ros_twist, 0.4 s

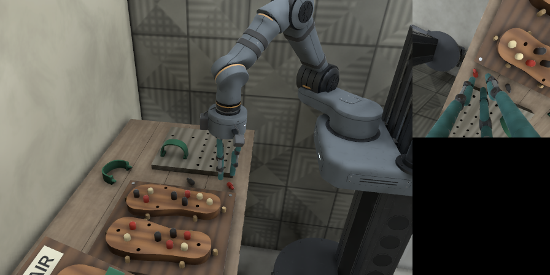R 422 164 49, 2 0 -100, 37 93 0, 30. Camera 340 926 648, 15 -83 -54, -98 -17 0

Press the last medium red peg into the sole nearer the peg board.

twist: {linear: {x: -0.022, y: -0.024, z: -0.015}, angular: {x: 0.01, y: 0.01, z: -0.03}}
gripper: {position: 0.030}
